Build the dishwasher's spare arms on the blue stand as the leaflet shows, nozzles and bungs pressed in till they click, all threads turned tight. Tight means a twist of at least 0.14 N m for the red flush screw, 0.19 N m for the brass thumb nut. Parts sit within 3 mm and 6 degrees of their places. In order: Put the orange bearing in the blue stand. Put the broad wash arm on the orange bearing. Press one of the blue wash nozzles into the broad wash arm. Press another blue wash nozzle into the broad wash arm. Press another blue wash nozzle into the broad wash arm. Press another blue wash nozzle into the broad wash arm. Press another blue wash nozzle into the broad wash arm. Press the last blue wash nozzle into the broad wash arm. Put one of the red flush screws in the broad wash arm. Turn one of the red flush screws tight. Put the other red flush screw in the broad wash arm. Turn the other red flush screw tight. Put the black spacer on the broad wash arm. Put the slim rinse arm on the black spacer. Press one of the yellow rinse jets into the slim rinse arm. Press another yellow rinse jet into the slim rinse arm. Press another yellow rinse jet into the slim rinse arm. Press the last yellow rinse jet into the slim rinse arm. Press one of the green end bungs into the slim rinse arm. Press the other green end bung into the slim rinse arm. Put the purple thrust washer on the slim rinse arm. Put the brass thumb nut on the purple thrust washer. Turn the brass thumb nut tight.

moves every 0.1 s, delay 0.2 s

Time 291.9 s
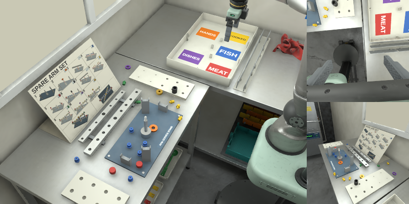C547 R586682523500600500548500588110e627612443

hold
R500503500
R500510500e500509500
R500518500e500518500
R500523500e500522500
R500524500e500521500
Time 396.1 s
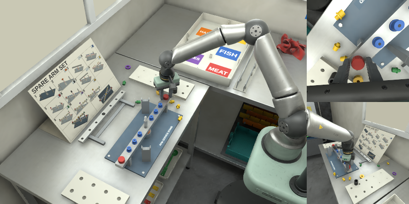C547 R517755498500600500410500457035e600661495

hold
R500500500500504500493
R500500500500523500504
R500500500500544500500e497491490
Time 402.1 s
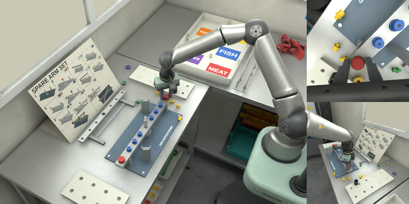C547 R517756498500600500410500457034e600661494

hold
R500500499500500500500
R500500500499500500486
Re501503504
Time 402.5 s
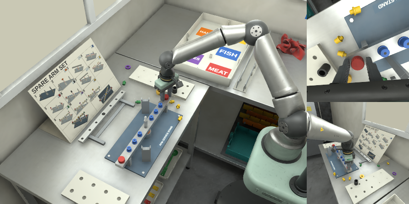C547 R517756498500600500425500434034e601663497

R500500500500500500500
R500500500
R500501500500513500500
R500501500500535500493
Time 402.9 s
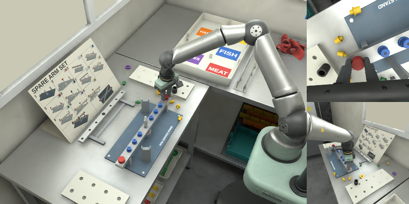C547 R517756498500600500425500434026e601664498

R500501500500549500504
R500501500500553500500
R500501500500554500500e494490486
R500501500500555500500
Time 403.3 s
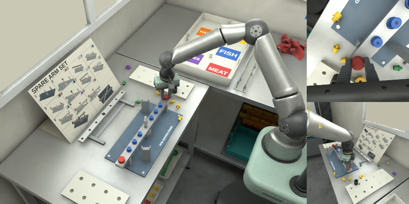C547 R517756498500600500401500483026e600660494

R500501500500555500500
R500501500500554500500
R500501500500554500500
R500501500500554500500
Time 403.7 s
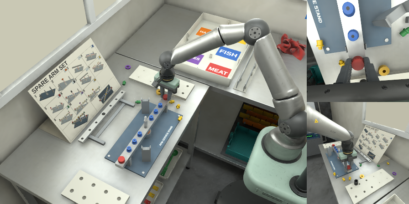C547 R517756498500600500421500562026e597655487

R500501500500554500500e493494487
R500501500500554500500
R501501500500554500500
R500501500500555500500
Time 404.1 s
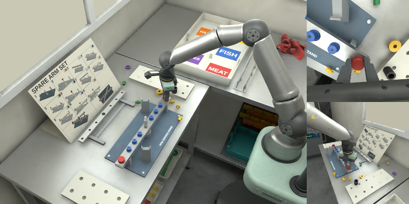C547 R517756498500600500492500600026e593652480

R500501500500555500500
R500501500500554500500
R500501500500554500500
R500501500500554500500e494498488
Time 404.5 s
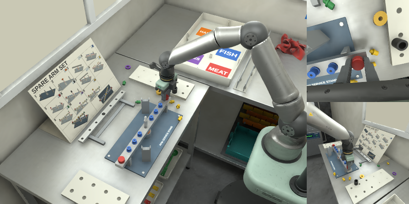C547 R517756498500600500569500572026e590650473

R500501500500554500500
R500501500500554500500
R500501499500554500500
R500501499500554500500
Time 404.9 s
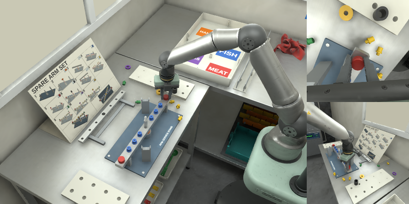C547 R517756498500600500600500498026e587649467

R500501500500554500500
R500501500500555500500
R499500500501542500500e496500491
R499500500501519500500
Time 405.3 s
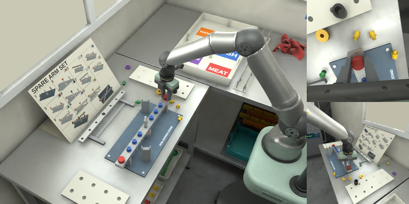C547 R517756498500600500557499418026e582648459

R500501500500505500500
hold
hold
R500500500500500500510
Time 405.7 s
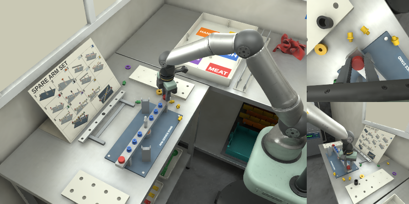C547 R517756498500600500542500409026e582648458

R500500500500500500509
hold
hold
R500500500500487500500
R500500500500465500500
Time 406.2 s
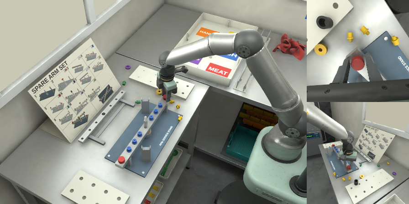C547 R517756498500600500542499409035e582648458

R500500500500451500500
R500500500500447501500
R500500500500446501500
R500500500500446500500
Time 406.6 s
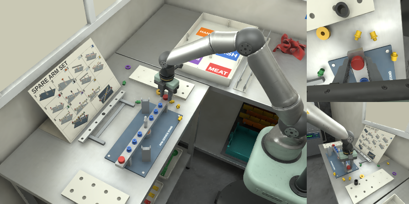C547 R517756498500600500589500454035e585648463

R500501500500446500500
R500500500500446500500
R500500500500446500500e508503516
R499500500500447500500
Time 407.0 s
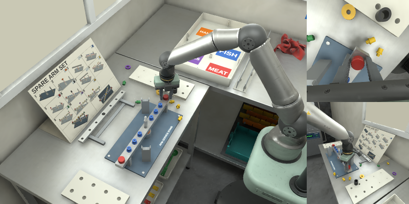C547 R517756498500600500597500524035e587648467

R500500501500447500500
R500500500500446500500
R500500500500446500500
R500500500500446500500e508506517
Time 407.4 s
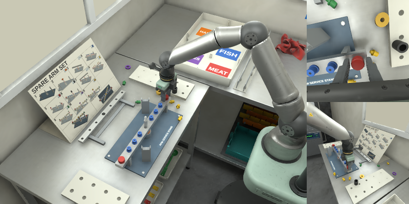C547 R517756498500600500548500588035e590650473

R500500500500446500500
R500501500500447500500
R500500499500447500500
R501500500500446500500
